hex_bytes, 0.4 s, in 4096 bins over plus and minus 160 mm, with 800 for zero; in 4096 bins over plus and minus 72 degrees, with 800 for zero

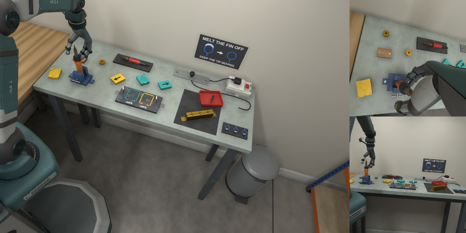R -333 705 832, -47 80 -37, 63 60 50, 48, tips 15 19 124, 24 80 126, 7 83 125. Base. Camera 860, 11 79 60, 99 -14 0

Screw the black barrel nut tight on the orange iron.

84B81A7E4802B44C568948008008008008008008008008008008007FF
